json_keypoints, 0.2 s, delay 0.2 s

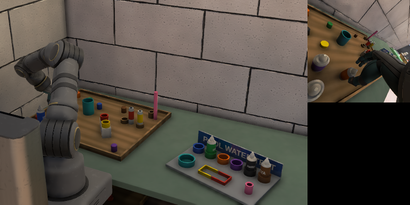R 440 283 950, 0 0 -100, 59 -81 0, 44, tips 13 11 105, 20 68 106, 5 68 105. Base. Camera -744 -634 1692, 82 36 -44, 41 -91 2
{"arm": {"points": [439.9, 282.4, 1069.6, 420.8, 308.6, 949.6, 458.9, 256.8, 949.5], "thumb": [12.5, 10.9, 104.6], "index": [20.0, 67.9, 105.6], "middle": [5.4, 67.6, 105.5]}, "base": [0.0, 0.0, 0.000]}

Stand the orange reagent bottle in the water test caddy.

{"arm": {"points": [439.7, 282.4, 1040.9, 422.8, 305.6, 921.0, 456.7, 259.7, 920.9], "thumb": [12.7, 16.1, 104.1], "index": [19.9, 65.0, 105.1], "middle": [5.4, 64.1, 105.0]}, "base": [-0.1, 0.1, 0.000]}
